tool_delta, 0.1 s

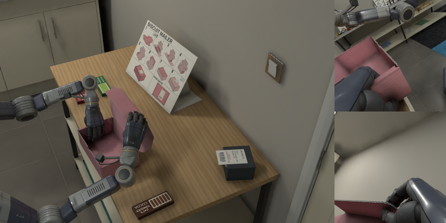R -137 1031 1166, -2 16 99, 26 -95 16, 2, tips 21 42 123, 21 59 126, 5 59 128, -13 59 124, -28 52 109. L -341 1254 1287, -16 97 -18, -37 11 92, 2, tips 18 -40 123, 19 -58 125, 3 -56 124, -13 -54 120, -28 -54 109. Base. Camera 2092, 0 65 76, 100 0 0

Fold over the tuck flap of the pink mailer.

R506517483515501528514t498491500i500508499m500508498r500508499l499511500 L499502512500503499498t502468482i501521491m501509495r500503499l501500500 B500500500
